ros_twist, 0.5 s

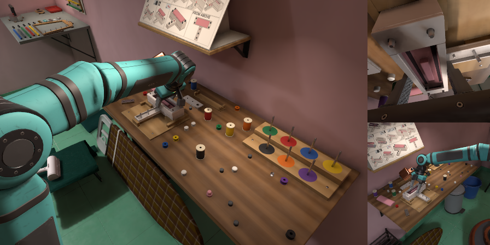R 683 326 49, 2 50 -86, -100 5 0, 57. Camera 214 -334 588, 51 59 -63, 74 -67 -3

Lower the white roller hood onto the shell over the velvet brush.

twist: {linear: {x: 0.000, y: 0.000, z: -0.001}, angular: {x: 0.00, y: 0.00, z: 0.00}}
gripper: {position: 0.072}
